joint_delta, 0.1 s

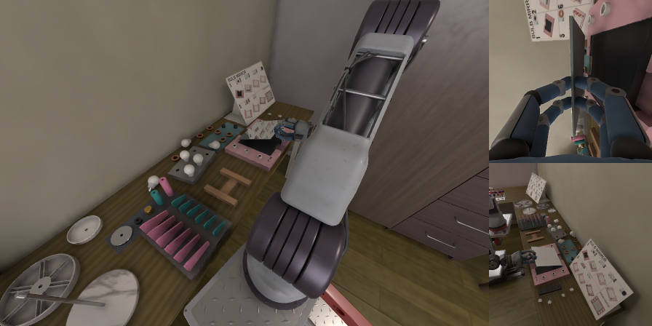R joints 79 51 110 86 81 19, 650 -456 127, 97 19 -17, -17 -3 -98, 0, tips 18 -1 143, 18 12 143, -18 13 143, -18 -1 143. Torso joints 318. Base. Camera 296 132 571, 49 -50 -72, -71 -70 0

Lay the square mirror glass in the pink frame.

R500508498503504494500t500528478i500460472m500460473r500540461 B500500500
